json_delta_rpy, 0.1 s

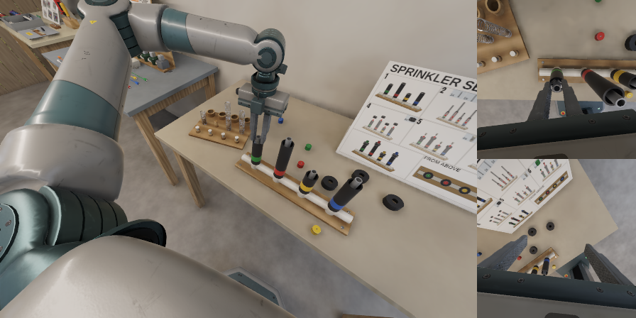R 603 -347 418, 0 0 -100, -83 -55 0, 128. L 531 183 165, 0 0 -100, 0 -100 0, 24. Base. Camera 123 36 569, 56 31 -77, 48 -88 0

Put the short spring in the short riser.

{"left": {"grip": 0.00}}
